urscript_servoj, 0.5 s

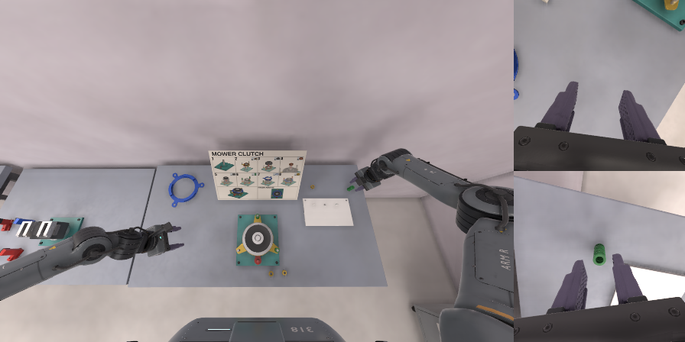R joints 73 48 -123 58 -45 12 -5, 490 -503 76, 0 0 -100, -92 -39 0, 36. L joints 81 88 -132 128 -30 -14 -139, 242 319 158, 12 -33 -94, -94 -34 0, 55. Torso joints 643. Base. Head 0 67. Camera 218 0 902, 39 0 -92, 0 -100 0
servoj([1.2821, 0.8358, -2.1409, 1.0057, -0.7881, 0.2115, -0.0794]) # right
rq_move(158) # right
servoj([1.4057, 1.5394, -2.3067, 2.2310, -0.5221, -0.2527, -2.4186]) # left
rq_move(105) # left
set_torso([0.643])
set_base([0.000, 0.000, 0.0000])
set_head([-0.0008, 1.1692])

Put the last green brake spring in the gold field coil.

servoj([1.1782, 0.7543, -2.1362, 0.8544, -0.7245, 0.2620, -0.0901]) # right
